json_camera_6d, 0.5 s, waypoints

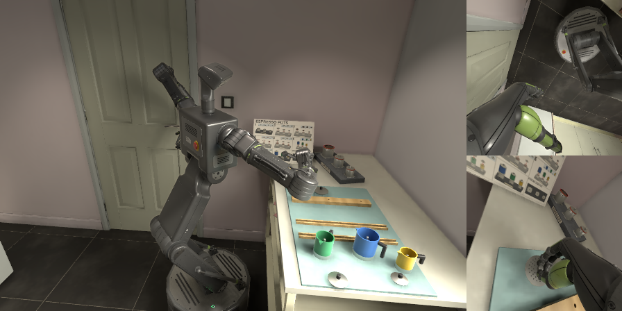R 368 139 1421, -2 90 43, 59 -34 73, 2, tips 15 38 124, 24 58 126, 6 52 124, -10 40 63, -21 40 57. L -333 -89 1655, -52 60 -61, -1 -72 -70, 96, tips 15 12 123, 21 -106 124, 4 -106 125, -13 -107 122, -28 -104 102. Base. Camera 785, 2 -91 -42
{"right": {"position": [0.368, 0.139, 1.421], "rotation": [-0.807, -0.271, 0.525, 0.591, -0.336, 0.734], "gripper": 0.002, "thumb": [0.015, 0.038, 0.124], "index": [0.024, 0.058, 0.126], "middle": [0.006, 0.052, 0.124], "ring": [-0.010, 0.040, 0.063], "little": [-0.021, 0.040, 0.057]}, "left": {"position": [-0.333, -0.089, 1.655], "rotation": [0.851, 0.357, -0.385, -0.013, -0.718, -0.696], "gripper": 0.096, "thumb": [0.015, 0.012, 0.123], "index": [0.021, -0.106, 0.124], "middle": [0.004, -0.106, 0.125], "ring": [-0.013, -0.107, 0.122], "little": [-0.028, -0.104, 0.102]}, "base": [0.000, 0.000, 0.000]}

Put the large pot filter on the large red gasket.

{"right": {"position": [0.476, 0.109, 1.414], "rotation": [-0.720, -0.308, 0.621, 0.693, -0.299, 0.656], "gripper": 0.000, "thumb": [0.016, 0.048, 0.121], "index": [0.023, 0.050, 0.123], "middle": [0.006, 0.050, 0.123], "ring": [-0.010, 0.041, 0.058], "little": [-0.021, 0.041, 0.053]}, "left": {"position": [-0.332, -0.089, 1.656], "rotation": [0.851, 0.357, -0.385, -0.013, -0.719, -0.695], "gripper": 0.096, "thumb": [0.015, 0.012, 0.123], "index": [0.021, -0.106, 0.124], "middle": [0.004, -0.106, 0.125], "ring": [-0.013, -0.107, 0.122], "little": [-0.028, -0.104, 0.102]}, "base": [0.000, 0.000, 0.000]}
